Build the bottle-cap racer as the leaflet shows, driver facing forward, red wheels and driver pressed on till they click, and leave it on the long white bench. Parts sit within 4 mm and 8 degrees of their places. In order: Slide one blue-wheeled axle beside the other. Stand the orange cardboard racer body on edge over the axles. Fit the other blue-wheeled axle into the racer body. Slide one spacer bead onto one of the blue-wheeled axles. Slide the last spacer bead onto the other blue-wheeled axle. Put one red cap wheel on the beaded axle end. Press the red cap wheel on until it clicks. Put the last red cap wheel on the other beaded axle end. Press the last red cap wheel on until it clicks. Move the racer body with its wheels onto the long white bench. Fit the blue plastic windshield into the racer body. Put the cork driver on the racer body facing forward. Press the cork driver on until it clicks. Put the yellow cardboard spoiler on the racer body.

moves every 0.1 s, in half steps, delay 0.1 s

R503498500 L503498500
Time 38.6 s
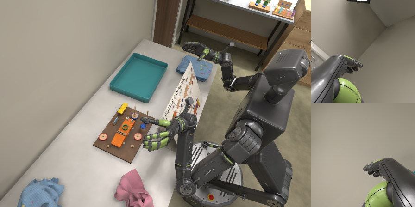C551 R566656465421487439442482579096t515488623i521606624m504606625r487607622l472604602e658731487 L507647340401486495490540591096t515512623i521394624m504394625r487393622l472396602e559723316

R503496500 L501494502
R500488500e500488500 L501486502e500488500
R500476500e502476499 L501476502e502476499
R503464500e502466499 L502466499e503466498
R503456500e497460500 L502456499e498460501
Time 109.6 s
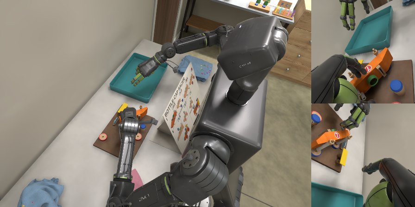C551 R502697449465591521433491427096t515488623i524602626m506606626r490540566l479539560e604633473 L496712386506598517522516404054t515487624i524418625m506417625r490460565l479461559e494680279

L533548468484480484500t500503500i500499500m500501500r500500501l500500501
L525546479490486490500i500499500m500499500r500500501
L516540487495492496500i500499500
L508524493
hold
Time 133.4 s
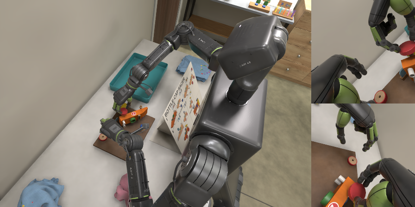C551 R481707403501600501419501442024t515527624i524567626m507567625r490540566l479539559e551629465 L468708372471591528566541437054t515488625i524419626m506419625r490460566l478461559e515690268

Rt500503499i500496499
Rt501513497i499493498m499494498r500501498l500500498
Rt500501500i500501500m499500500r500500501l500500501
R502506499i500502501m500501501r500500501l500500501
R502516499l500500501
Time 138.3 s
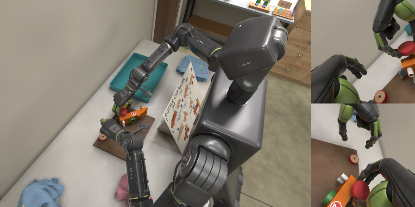C551 R481711403501600501419501442036t515521624i524572626m505573625r491541557l479541552e550631464 L468708372471591528566541437054t515488625i524419626m506419625r490460566l478461559e515690268

Rt500496500i500505500m500505500
Rt500489500i500511500m500511500r500500503l500499502
Rt500491500i500508500m501508500r500500504l500499504
Rt500495500i500504500m501503500
Rl500500503
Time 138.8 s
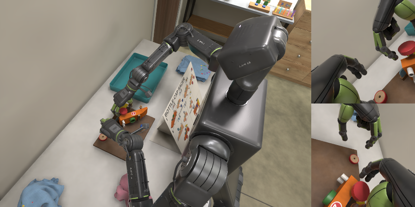C551 R481711403501600501419501442056t515511624i524582626m506583625r491541562l478540556e550631464 L468708372471591528566541437054t515488625i524419626m506419625r490460566l478461559e515690268

Rr499500502
R502496499l500500502 L500498500499500498500
R502480499r500500502 L489494504492498490500
R502462499r500500502 L475494509485494481500
R502448499r500500502l501500501 L465508515480494477500
R504442498 L462528519477494474500
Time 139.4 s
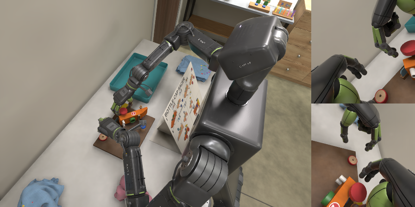C551 R481706403501600501419501442055t515512624i524582626m506582625r490541565l478540559e551627465 L465708373479596521571529436054t515488625i524419626m506419625r490460566l478461559e507689276

R504448498 L464546518476494472500
R504460498 L469558515479494475500
R502478499 L480558509486496483500
L490548503491498491500
L496526500496498497500
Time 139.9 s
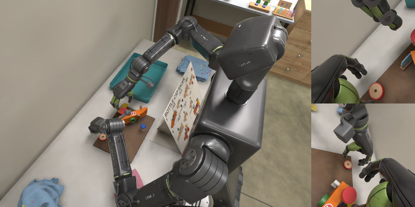C551 R481696403501600501419501442055t515512624i524582626m506582625r490541566l479540559e553623466 L457723376500600502577501436054t515488625i524419626m506419625r490460566l478461559e501688288

L499508498
hold
hold
L502518499
L504538498e505504497
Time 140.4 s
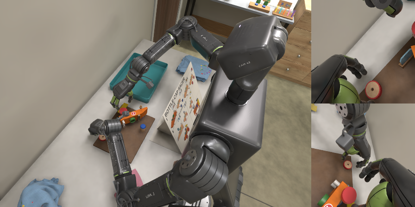C551 R481696403501600501419501442055t515512624i524582626m506582625r490541566l479540559e553623466 L457725376500600501578501437054t515488625i524419626m506419625r490460566l478461559e502688288

L504538498
L501528497
L502514499
hold
hold
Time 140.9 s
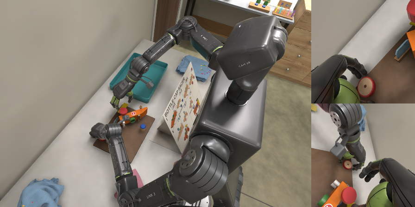C551 R481696403501600501419501442055t515512624i524582626m506582625r490541566l479540559e553623466 L457733376500600501578500437054t514488625i524419626m506419625r490460566l478461559e503689288

Lt501495500i500505500m500505500
hold
Li500505500m500505500
Lt500495500i500506500m500505500
Li500506500m500505500
Lt500496500i500501500m500505500
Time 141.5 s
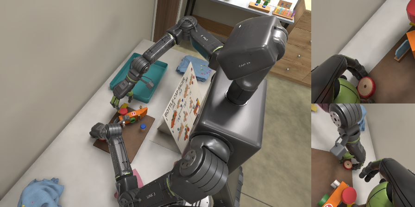C551 R481696403501600501419501442055t515512624i524582626m506582625r490541566l479540559e553623466 L457733376500600501578500437045t515484625i524424626m506425625r490460566l478461559e503689288

Lt500496500m500505500
Lt500495500m500505500
Lt500496499i500504499m500501499
Lt501489498i499508499m500504498r500499498l500499498
Lt501483496i499511498m500507497r500500497l501500497
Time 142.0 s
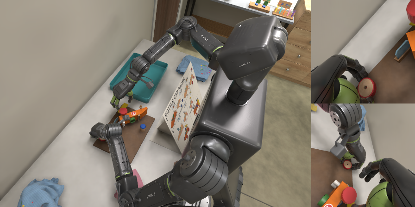C551 R481696403501600501419501442055t515512624i524582626m506582625r490541566l479540559e553623466 L457733376500600501578500437037t515481625i524428625m506429625r490460566l478461559e503689288

Lt501483496m500509497r500500497l501499497
L502494499t501483496i499509498m500509497r500500497l501499497
L502488499r500500497
L502476499r500500497l500500498
L502466499r500500497l500500498
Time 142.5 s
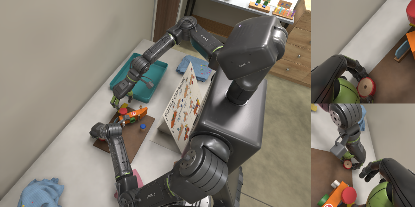C551 R481696403501600501419501442055t515512624i524582626m506582625r490541566l479540559e553623466 L457732376500600501578500437035t515479624i524429625m506429625r490460561l479460555e503689288

L502470499
Lr500499497l500499498
L499496498
hold
Lr500499499l500499499
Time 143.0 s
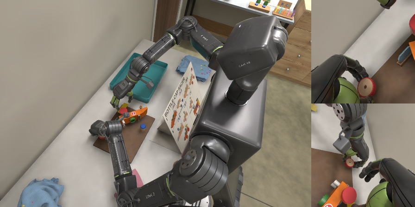C551 R481696403501600501419501442055t515512624i524582626m506582625r490541566l479540559e553623466 L457728376500600501578500437035t515479624i524429625m506429625r490459557l478459552e502688288

R500486500494500501500i500501500m500501500 L502482499
R495468503483502507500e520494512 L503454501
R486450508475504512500 L501430502506500494500r500499499
R482444510470504512500 L499422503514496483500
R478442510467504511500 L496426505520494475500
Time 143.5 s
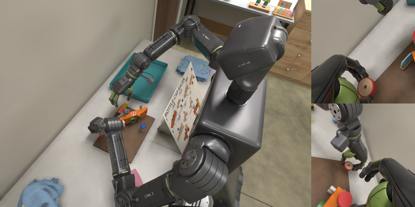C551 R479690403496599490418491443056t515512624i524582626m506582625r490541566l479540559e557622468 L457719377502600503578500437035t515479624i524429625m506429625r490458556l478458551e500687288

R475442509467502511500 L496434505524494473500
R473444508470502512500 L495444503526494472500
R472444506468504513500 L495452503526492472500
R472444504468504513500 L496458505526492472500
R471448502468504513500 L497460506526494472500
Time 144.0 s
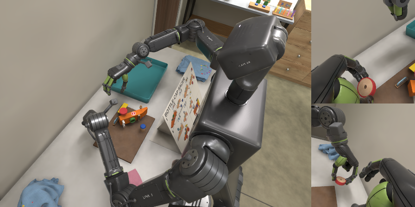C551 R470673405483590459419463454056t515512624i524582626m506582625r490541566l479540559e565630470 L457701379528592527581493442035t515479624i524429625m506429625r490458556l478458551e496684289

R468452499468504513500 L497464506526494472500
R466458496467504511500 L496468505526492472500
R466470489474502510500 L497470504526492472500
R472488481483502507500 L498472505526494472500
R482500480490502503500 L498474505526494472500
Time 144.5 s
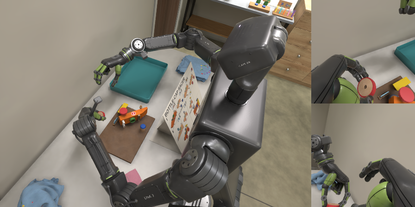C551 R462662404473574439423445468056t515512624i524582626m506582625r490541566l479540559e563640468 L456692382546575547582485444035t515479624i524429625m506429625r490458556l478458551e497685290

R493500488 L498476505526494472500
L499476507526494472500
L499478507526492472500
R502498499 L499480507526492472500
L499480507526494472500
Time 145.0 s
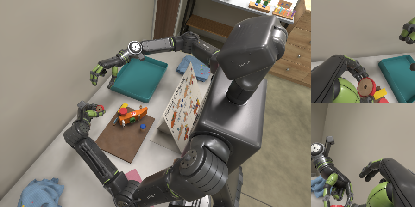C551 R459662402471571436423443471056t515512624i524582626m506582625r490541566l479540559e561643466 L456685385559547565580477445035t515479624i524429625m506429625r490458556l478458551e500687293

L499482507525494470500
L502482508524492473500e513510511
Re497496499 L502484508524492473500e510506497
L502484508526494472500e509504495
L501486506526494472500e509504495
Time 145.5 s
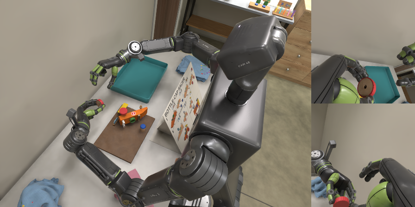C551 R459662402472571436423443471056t515512624i524582626m506582625r490541566l479540559e561643466 L456679388563514577576468443035t515479624i524429625m506429625r490458556l478458551e504690295

L502486508526492472500e511508499
L503486510526492472500e512506498
L503486510526494472500e513508502
L502486508526494472500e513506502
L505490509526492472500e512506498
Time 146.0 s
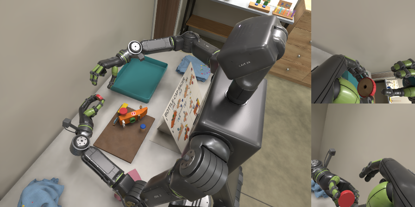C551 R459662402471571436423443471056t515512624i524582626m506582625r490541566l479540559e561642467 L455674391557478579570463440035t515479624i524429625m506429625r490458556l478458551e508692294

L505488509526492472500e511506496
L505490509526494472500e512506500
L505490509526494472500e513508507
L505490509525492470500e523512517
L506492511524492473500
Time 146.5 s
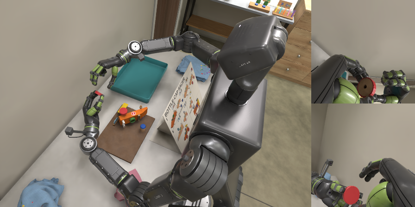C551 R459662402471571436423443471056t515512624i524582626m506582625r490541566l479540559e561642467 L456670394539443572563459434035t515479624i524429625m506429625r490458556l478458551e513695295

L507492508523494476500
L505496504517496481500
L503498501509498491500
hold
L501496497
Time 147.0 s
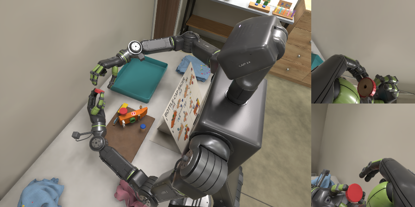C551 R459662402471571436423443471056t515512624i524582626m506582625r490541566l479540559e561642467 L456669395526428564559459430035t515479624i524429625m506429625r490458556l478458551e519697300

hold
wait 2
R503498496
L504496498
hold
L501498497
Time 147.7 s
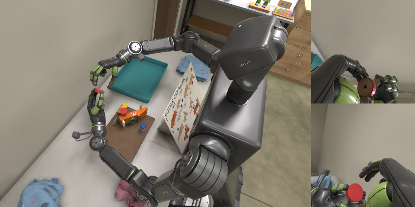C551 R459662402472571436423443471056t515512624i524582626m506582625r490541566l479540559e561642467 L456668395526428564559459430035t515479624i524429625m506429625r490458556l478458551e519697300

hold
R500498496
R498506488501502502500
R496516477
R496518477
R495512482
